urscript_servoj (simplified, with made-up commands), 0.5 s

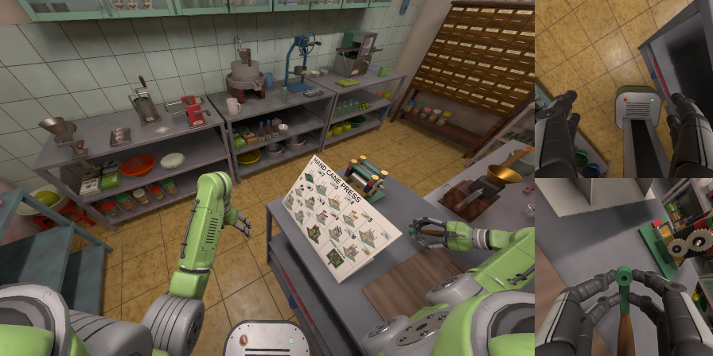R joints 64 13 67 14 88 -128 -13, 438 -555 87, 53 43 -73, 84 -12 53, 16, tips 19 -15 145, 18 17 146, -18 11 144, -18 -10 144. L joints -8 -35 91 58 117 151 -145, 434 148 85, 0 0 -100, 0 -100 0, 126, tips 18 74 147, 18 -74 147, -18 -74 147, -18 74 147. Torso joints 680. Base. Camera 113 -1 708, 69 1 -72, 1 -100 0
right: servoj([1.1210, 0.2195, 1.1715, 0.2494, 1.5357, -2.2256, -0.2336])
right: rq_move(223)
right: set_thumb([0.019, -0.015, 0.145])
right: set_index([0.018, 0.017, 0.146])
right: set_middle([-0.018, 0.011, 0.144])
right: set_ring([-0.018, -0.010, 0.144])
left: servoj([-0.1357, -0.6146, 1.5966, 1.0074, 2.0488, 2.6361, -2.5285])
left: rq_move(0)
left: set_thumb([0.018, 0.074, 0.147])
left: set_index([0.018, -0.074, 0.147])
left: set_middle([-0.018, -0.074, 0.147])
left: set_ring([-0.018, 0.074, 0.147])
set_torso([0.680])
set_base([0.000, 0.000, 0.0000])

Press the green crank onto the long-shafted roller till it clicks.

right: servoj([1.0875, 0.4464, 0.8384, 0.0493, 1.9143, -1.9725, 0.0097])
right: rq_move(252)
right: set_thumb([0.018, 0.015, 0.127])
right: set_index([0.018, -0.027, 0.116])
right: set_middle([-0.018, -0.025, 0.120])
right: set_ring([-0.018, 0.025, 0.120])
left: servoj([-0.1351, -0.6273, 1.6301, 0.9834, 2.0539, 2.6298, -2.5238])
set_torso([0.676])
set_base([0.000, 0.000, 0.0002])
